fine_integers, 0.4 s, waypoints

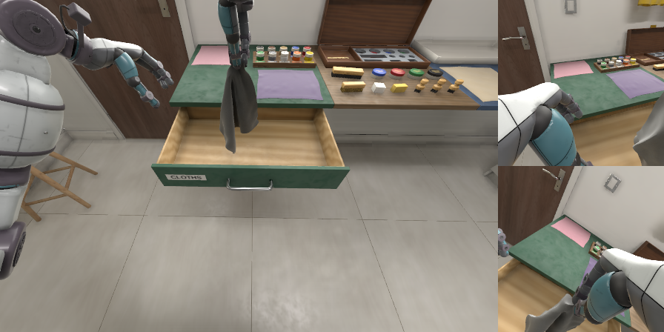R 745 40 1027, -1 0 -100, 100 -1 -1, 0, tips 21 49 154, 30 62 155, 3 60 153. L 748 266 937, -1 -49 -87, -100 1 0, 90, tips 21 -3 153, 30 -113 155, 5 -113 154. Base. Camera 253 1 1222, 62 1 -79, 2 -100 0
74480,4037,102657,-22214,-22083,134,0,2051,4885,15370,3038,6184,15472,348,6000,15339,74755,26636,93748,19293,-19384,4969,8955,2081,-316,15304,2994,-11301,15482,543,-11320,15427,0,0,0

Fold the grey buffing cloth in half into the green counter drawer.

74659,4134,105267,-22233,-22071,140,0,2633,8894,13462,2798,3662,14225,644,4972,14785,74628,27725,93632,17751,-17891,6968,9046,2087,-256,15299,2990,-11381,15476,546,-11365,15427,12,-1,-1
